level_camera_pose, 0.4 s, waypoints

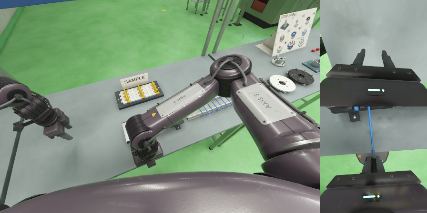R -46 610 125, 0 100 0, 93 0 38, 14. L -421 553 233, 0 100 0, -40 0 92, 50. Base. Camera 665, 0 83 56, 100 0 0
R488652281500600500593500538014 L395638308500600500460500592050 B500500500

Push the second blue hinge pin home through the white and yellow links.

R488653281500600500592500538000
